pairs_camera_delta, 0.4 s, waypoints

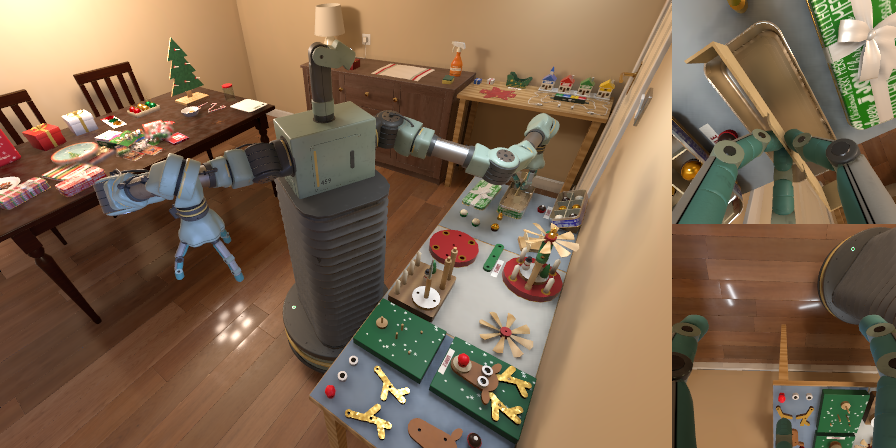R -287 91 795, 6 76 64, 90 -31 29, 142, tips 0 -82 147, 71 41 147, -71 41 147. L 722 -150 1299, 6 76 65, -80 -35 49, 0, tips 0 9 147, 6 -5 146, -6 -5 146. Base. Camera 849, -6 -76 -64

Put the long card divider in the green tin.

R: position x=+0 y=+0 z=+0 | L: position x=+1 y=+5 z=+4 rotation rx=+2.8 ry=-1.4 rz=+0.6 grip=-1 thumb thumb_x=+0 thumb_y=-9 thumb_z=-5 index index_x=-9 index_y=+7 index_z=-6 middle middle_x=+9 middle_y=+6 middle_z=-6 | base forward=+0 left=+0 turn_left=+0.0
